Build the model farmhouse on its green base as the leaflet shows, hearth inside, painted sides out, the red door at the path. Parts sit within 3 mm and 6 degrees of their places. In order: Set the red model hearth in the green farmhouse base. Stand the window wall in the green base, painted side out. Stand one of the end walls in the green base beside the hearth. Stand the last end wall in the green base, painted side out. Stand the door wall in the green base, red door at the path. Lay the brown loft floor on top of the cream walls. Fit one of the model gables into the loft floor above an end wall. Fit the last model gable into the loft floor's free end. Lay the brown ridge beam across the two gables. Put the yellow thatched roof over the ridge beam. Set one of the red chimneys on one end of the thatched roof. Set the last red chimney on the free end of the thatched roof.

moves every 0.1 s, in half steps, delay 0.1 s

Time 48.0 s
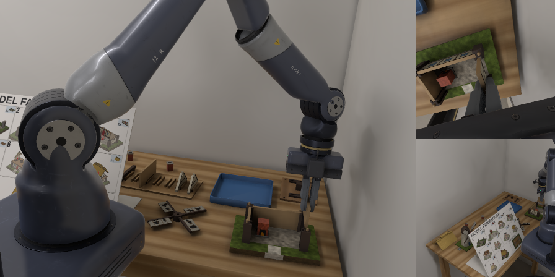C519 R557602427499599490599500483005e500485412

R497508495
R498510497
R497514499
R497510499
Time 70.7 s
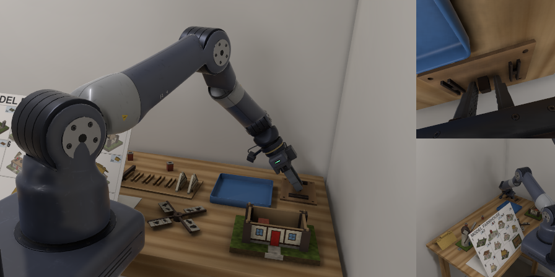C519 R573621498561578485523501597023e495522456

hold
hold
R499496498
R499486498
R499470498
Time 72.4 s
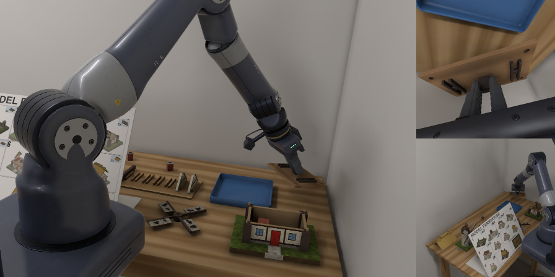C519 R565602483551584521462501592015e492489432

R481490460499466503500
R482490462499470503500
R481492460498470501500
R481492460500470500500
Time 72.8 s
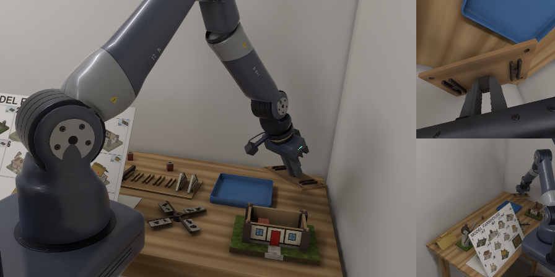C519 R561600475542585531441500580015e492484424

R482492457500472500500
R478494452500472500500
R476494449502470499500
R472492442503466498500
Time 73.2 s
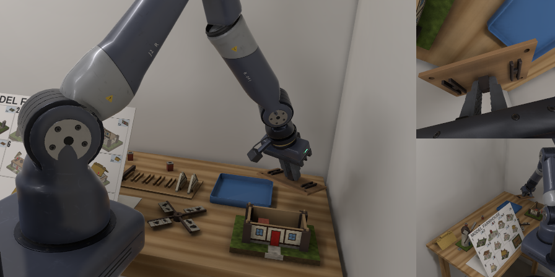C519 R557599466536585539427500568015e492481419

R470490434503464498500
R465492426505462497500
R464494421507462496500
R465496423507464496500
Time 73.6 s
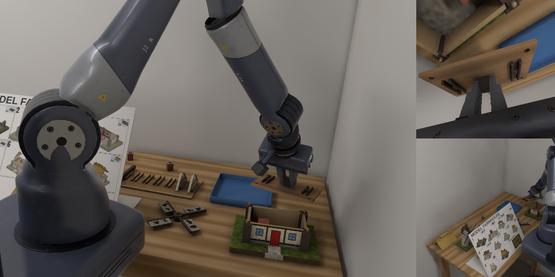C519 R551598452525583549412499547015e492478408

R464496424508466498500
R467502433506470499500
R477508451503478498500
R485510472502486499500
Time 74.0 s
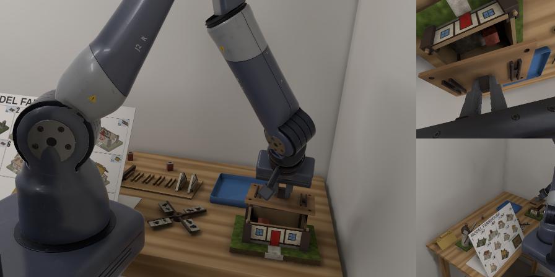C519 R543597436514579559403500523015e494477396

R493506488
hold
R500500500500500500500
R500498500
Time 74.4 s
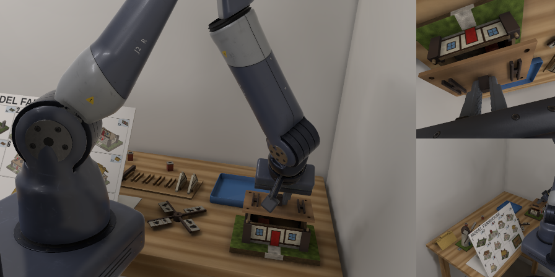C519 R542599432510579561401500517015e496478393

R500506500
R500522500
R500528500502500499500
R500518500
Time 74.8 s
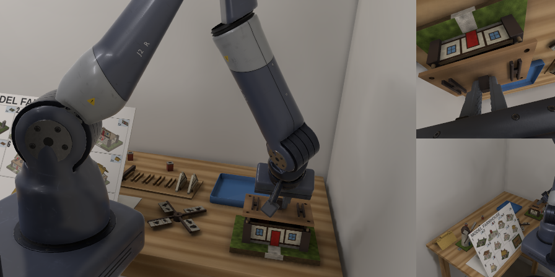C519 R542602432510579561401500517015e497479393

R497512499
R497512499
R497510499
hold
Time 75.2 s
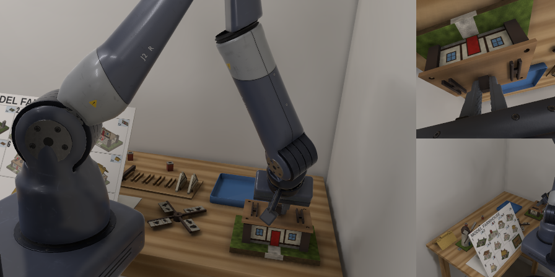C519 R542605432511578561401500517015e500482393

hold
R500500500498500501514
hold
hold
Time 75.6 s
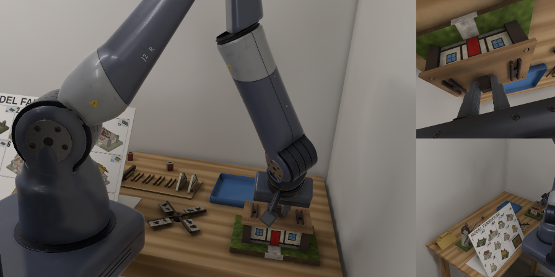C519 R542605432511578561401500517025e501482393

hold
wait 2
R497478499
R495458503
R482454520496500500500
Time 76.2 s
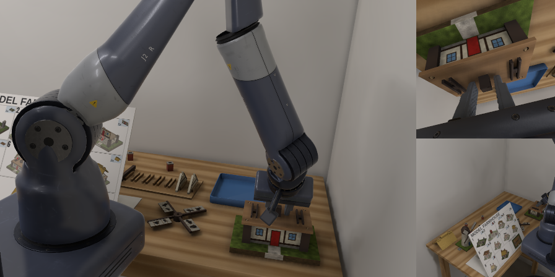C519 R542604432510579561401500517029e500481393

R465462542491502501497
R449480563485502502500
R437498575483504503500
R435510578483504503500
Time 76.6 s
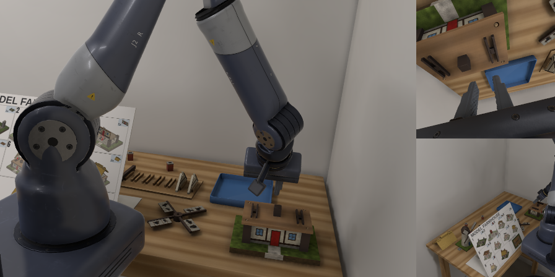C519 R535596441511583555402500518026e489474399

R433512580481504504500
R433510580481502504500
R435510578483502503500
R435512578483504503500
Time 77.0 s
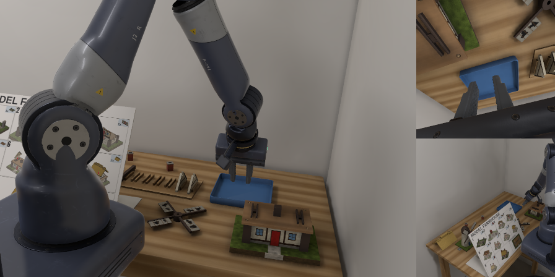C519 R521599458510590543402501521026e480472412

R435512578483504506500
R435512578483504506500
R437512577483504506500
R440512571484504505500
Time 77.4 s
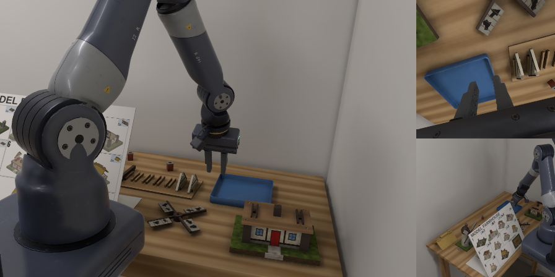C519 R505602478508596528403501523026e471474428

R444512566486504504500
R456516552489504504500
R470520536493504504500
R485512518497502502500
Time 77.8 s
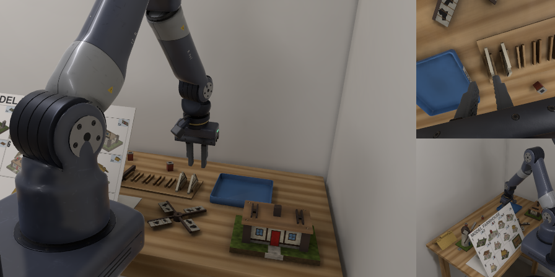C519 R495605490506598519403501525026e467478437

hold
R501498497
hold
hold
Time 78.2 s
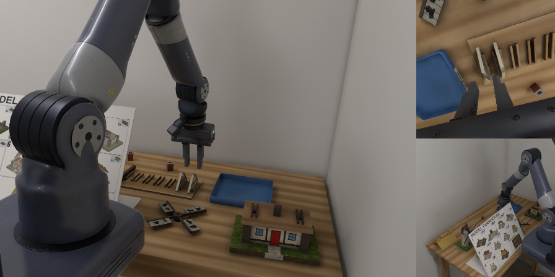C519 R493606492505598517404501526026e467479439

hold
R500516500
R502534499
R503542501
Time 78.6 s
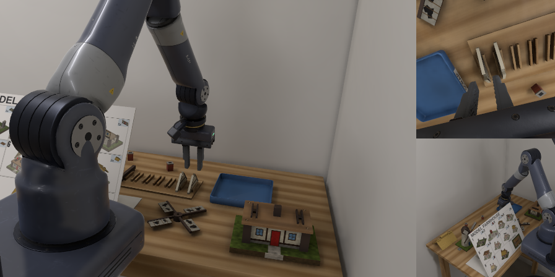C519 R493609492505598517404501526026e468480440

R501540502
R499538503
R501534502
R500520500
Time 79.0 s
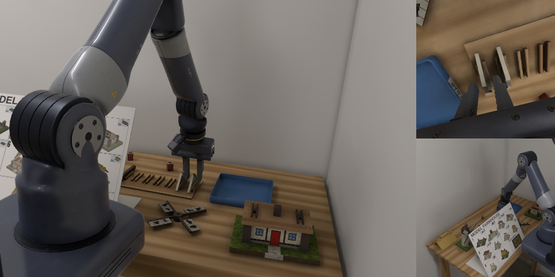C519 R493618493505598517403501526026e470486446

hold
hold
R501500497
R501500497500500500474
hold
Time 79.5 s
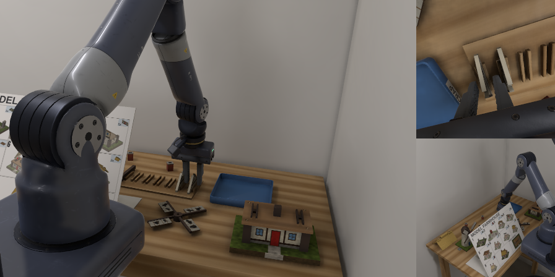C519 R493620493505598517403501526026e471488447

hold
hold
hold
hold
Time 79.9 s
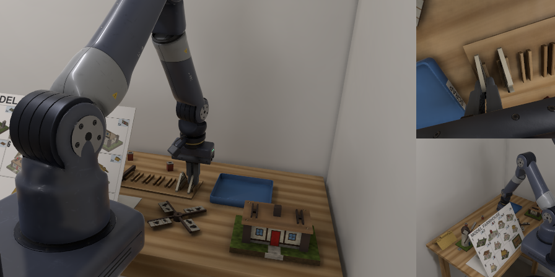C519 R493620493505598517403501526006e471488447

R499496498
R499480498
R504464495
R522458475
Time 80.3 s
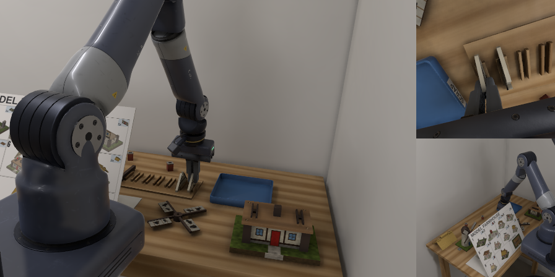C519 R493617493505598517403501526006e471486446

R542460454500498500500
R559462439501496502500
R567468429
R571470425500498500500
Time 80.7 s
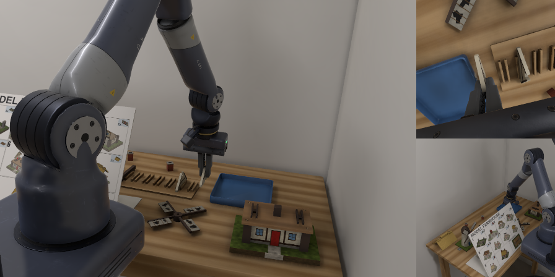C519 R503609483504598518403500524006e473480437

R570472426497496499500
R570470426497496499500
R571470427
R571470427500498500500
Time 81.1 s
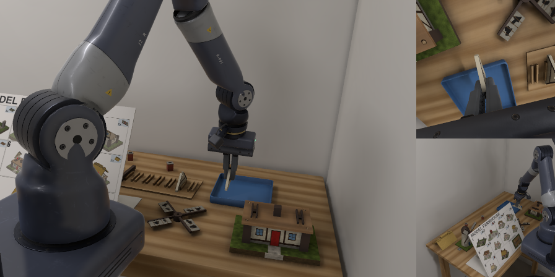C519 R519602467504598517402500522006e479476425

R571470427500496500500
R570470426
R569472428499496498500
R571472427
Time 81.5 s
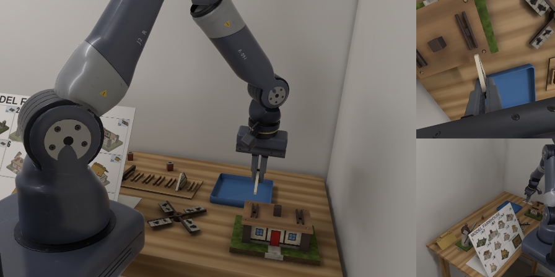C519 R534596451503598518402499520006e484474414

R572474426500498500500
R569486428500498500500
R563504434497496499500
R542526454
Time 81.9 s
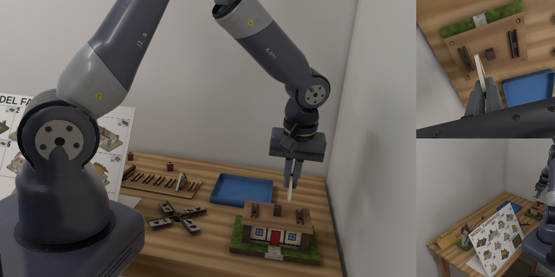C519 R551592433502598517401499517006e491476405

R520538479
R506526494
R499510498
hold
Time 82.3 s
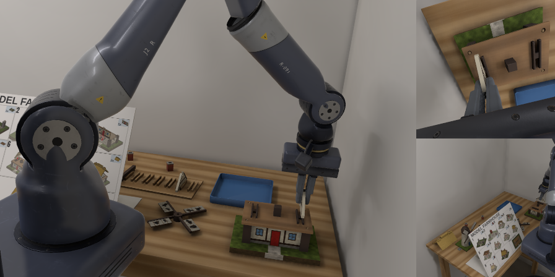C519 R554598430502599517401500517006e496479404

hold
R499510498502500499500
R498520497502502499500
R498520497
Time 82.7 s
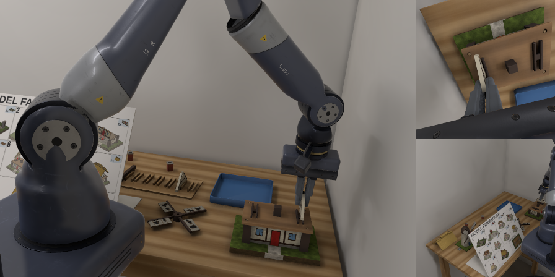C519 R554600430503598517401500517006e497480404

R499514498
R500512500
R500512500
hold
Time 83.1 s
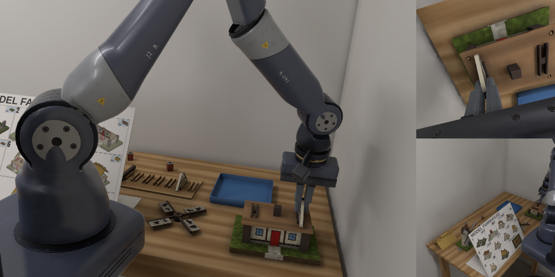C519 R554603429503598517402500517006e498481405

hold
R497500499499500498513
hold
hold
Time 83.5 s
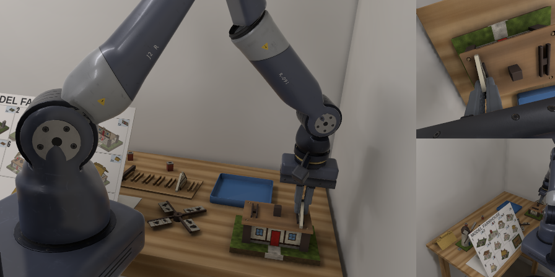C519 R554604429504598517402501517011e499482405

hold
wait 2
R500476500
R497454502
R486442511
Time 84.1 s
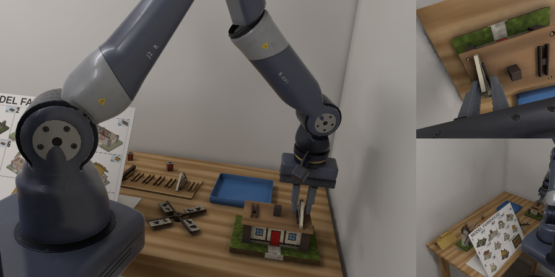C519 R554602430504598517402501517019e498481405

R470444525
R451464546501502502500
R433486563503502501507
R424504569500502500500
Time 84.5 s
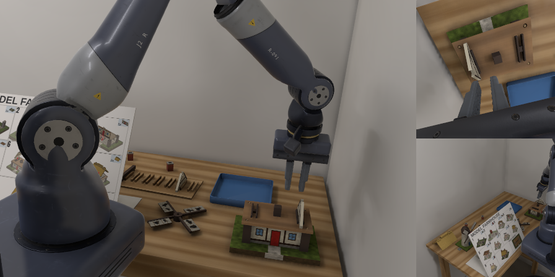C519 R548591435504598517402501518019e488474405

R423510567500504500500
R425514566
R426516567501502502500
R426516567501502502500
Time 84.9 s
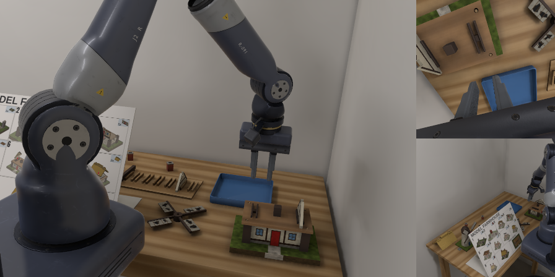C519 R532593450504598517402501520026e481472412

R425516566500502500500
R425514566500502500500
R426514567501504502500
R426516567
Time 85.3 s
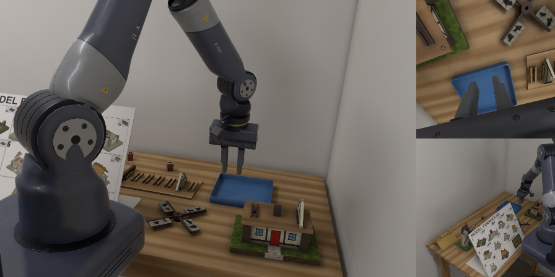C519 R516597465505598517402501522026e475472420

R427516565502502499500
R427514565
R428514566501502502500
R433516563501502502500
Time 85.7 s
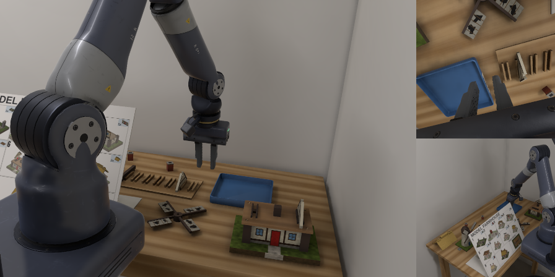C519 R500601480505598517403501524026e469474430

R440518555501502502500
R455520541501502502500
R471520529
R485512514
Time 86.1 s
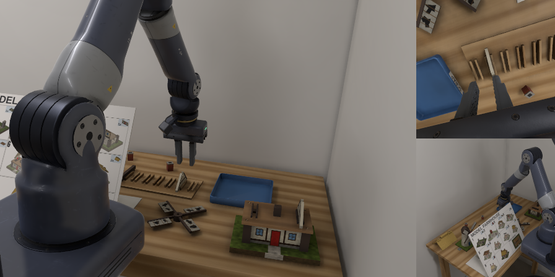C519 R486605492505598517403500526026e463477438

R495502503
hold
hold
hold
hold
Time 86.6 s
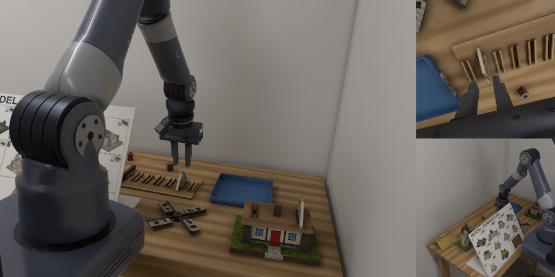C519 R484606494505598517403500526026e463479440

hold
R502498496
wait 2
R500500500
R500502500
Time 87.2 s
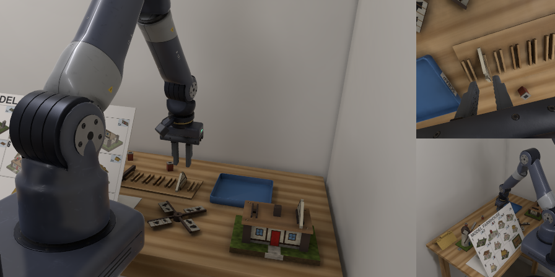C519 R485606494505598517403500526026e463478440

R500516500
R501532502
R500540504
R499540503
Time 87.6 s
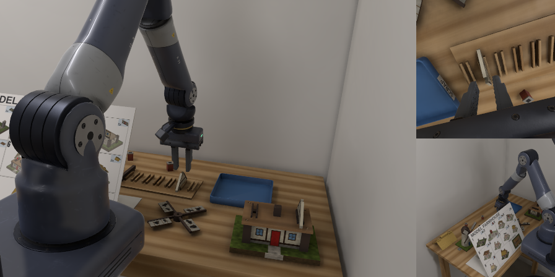C519 R485611495505598517403500526026e464481443

R501538502
R502534499499500498500
R502520499
R500506500
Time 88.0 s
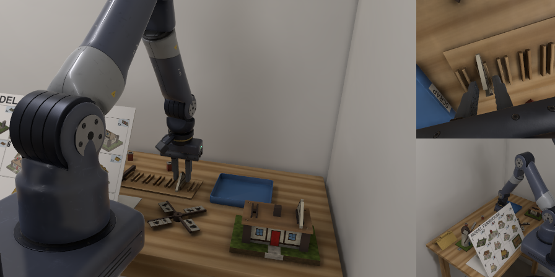C519 R485619495505598517403501526026e466486448

hold
hold
R499498498502500499474
hold
hold
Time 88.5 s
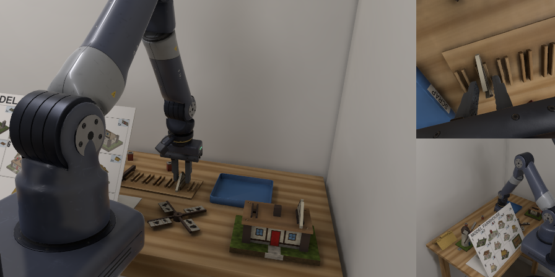C519 R485620495505598517403501526021e466487449

hold
hold
hold
R501496497
R501482497
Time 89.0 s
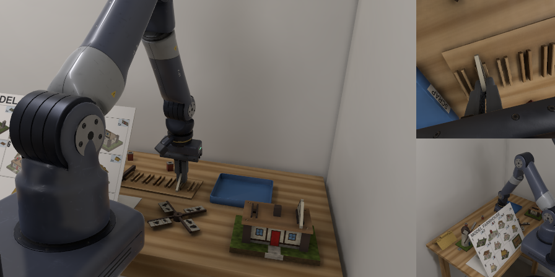C519 R485619495506598517403501526006e466487449

R503464493
R517460474
R535464449498498501500
R549470431
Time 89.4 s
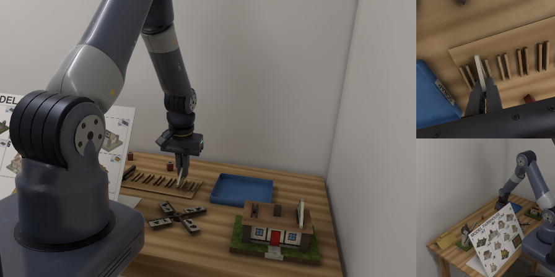C519 R486614493506598517403501526006e466483445

R556474422500498500500
R558476418500496500500
R557476419
R557478419498498501500
